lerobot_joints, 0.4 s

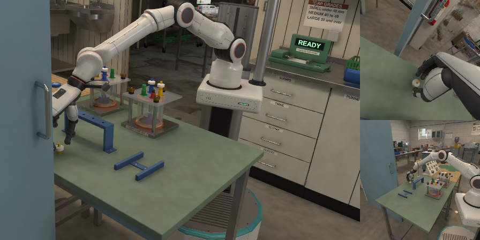R joints 38 59 60 5 28 -25, 737 -483 44, 0 0 -100, 87 -50 0, 40, tips 21 36 177, 34 97 178, 9 97 178, -14 57 94, -31 55 85. Torso joints 540. Base. Camera 1745 91 611, -92 -16 -37, -21 97 11
{"j1.pos": 38.3, "j2.pos": 59.4, "j3.pos": 60.2, "j4.pos": 4.8, "j5.pos": 27.9, "j6.pos": -24.9, "grip.pos": 29, "thumb_x.pos": 21.3, "thumb_y.pos": 35.7, "thumb_z.pos": 176.8, "index_x.pos": 33.6, "index_y.pos": 97.3, "index_z.pos": 178.3, "middle_x.pos": 8.5, "middle_y.pos": 97.0, "middle_z.pos": 177.7, "ring_x.pos": -14.3, "ring_y.pos": 57.2, "ring_z.pos": 93.9, "little_x.pos": -30.6, "little_y.pos": 55.4, "little_z.pos": 84.9, "t1.pos": 539.6, "forward.pos": 0.0, "left.pos": 0.0, "turn_left.pos": 0.0}

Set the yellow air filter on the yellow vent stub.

{"j1.pos": 38.3, "j2.pos": 60.2, "j3.pos": 60.4, "j4.pos": 5.6, "j5.pos": 26.8, "j6.pos": -25.2, "grip.pos": 29, "thumb_x.pos": 21.4, "thumb_y.pos": 35.5, "thumb_z.pos": 176.8, "index_x.pos": 33.6, "index_y.pos": 97.3, "index_z.pos": 178.2, "middle_x.pos": 8.5, "middle_y.pos": 96.3, "middle_z.pos": 177.7, "ring_x.pos": -14.4, "ring_y.pos": 57.3, "ring_z.pos": 93.4, "little_x.pos": -30.3, "little_y.pos": 55.4, "little_z.pos": 85.1, "t1.pos": 539.6, "forward.pos": -0.2, "left.pos": 0.0, "turn_left.pos": 0.0}
